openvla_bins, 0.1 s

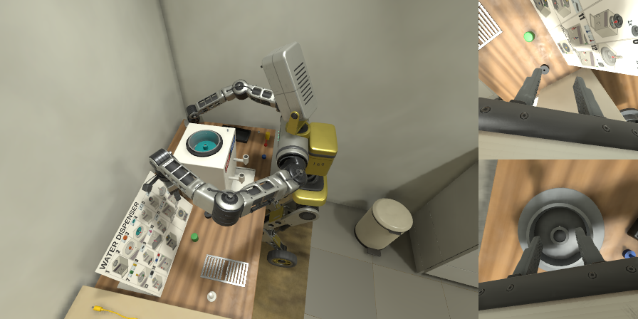R -276 -175 1456, -10 42 90, 92 -31 24, 52. L -263 135 942, 1 65 76, -58 -62 53, 50. Base. Camera 1066, -1 -65 -76

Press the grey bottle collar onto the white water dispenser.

128 128 128 128 128 128 121 128 128 128 128 128 128 117 128 128 128
